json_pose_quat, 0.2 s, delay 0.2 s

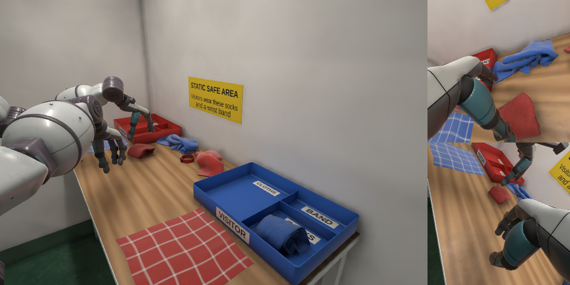R 512 -54 100, 0 1 -100, 70 71 1, 42, tips 21 26 153, 30 89 155, 6 89 155. L 711 201 109, -1 0 -100, -88 -48 1, 119, tips 21 14 152, 30 -130 153, 6 -130 155. Base. Camera 382 -884 477, 54 76 -36, 82 -57 1
{"right": {"position": [0.512, -0.054, 0.100], "rotation": [0.000, -0.380, -0.925, -0.003], "gripper": 0.042, "thumb": [0.021, 0.026, 0.153], "index": [0.030, 0.089, 0.155], "middle": [0.006, 0.089, 0.155]}, "left": {"position": [0.711, 0.201, 0.109], "rotation": [0.004, 0.860, -0.510, -0.006], "gripper": 0.119, "thumb": [0.021, 0.014, 0.152], "index": [0.030, -0.130, 0.153], "middle": [0.006, -0.130, 0.155]}, "base": [0.000, 0.000, 0.000]}

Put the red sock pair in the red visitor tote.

{"right": {"position": [0.512, -0.054, 0.101], "index": [0.030, 0.090, 0.155], "middle": [0.006, 0.089, 0.154]}, "left": {"position": [0.706, 0.198, 0.099], "rotation": [-0.001, 0.860, -0.510, -0.001], "index": [0.030, -0.130, 0.154], "middle": [0.006, -0.131, 0.155]}}
